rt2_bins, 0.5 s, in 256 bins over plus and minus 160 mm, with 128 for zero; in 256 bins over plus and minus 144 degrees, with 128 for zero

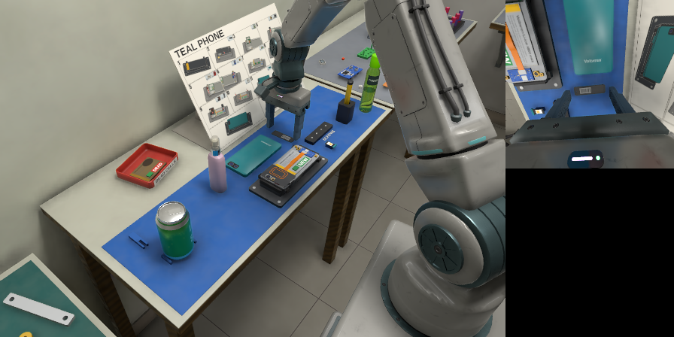R 503 -295 767, 1 0 -100, 100 -10 1, 73. Base. Camera 120 431 1359, 41 -62 -67, -84 -55 0

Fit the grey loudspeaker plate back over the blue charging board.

0 128 127 119 128 128 128 86 128 128 128
